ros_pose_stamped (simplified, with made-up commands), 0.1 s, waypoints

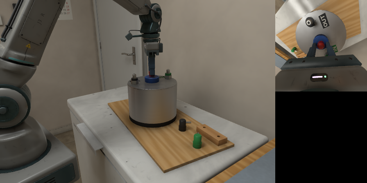R 577 -49 222, 0 0 -100, 67 74 0, 34. Camera -22 -591 416, 65 69 -33, 72 -70 -4
pose: {position: {x: 0.5765, y: -0.0489, z: 0.2220}, orientation: {x: 0.357, y: 0.934, z: -0.001, w: 0.000}}
gripper: {position: 0.0344}

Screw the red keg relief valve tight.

pose: {position: {x: 0.5765, y: -0.0491, z: 0.2224}, orientation: {x: 0.364, y: 0.931, z: -0.001, w: 0.001}}
gripper: {position: 0.0004}
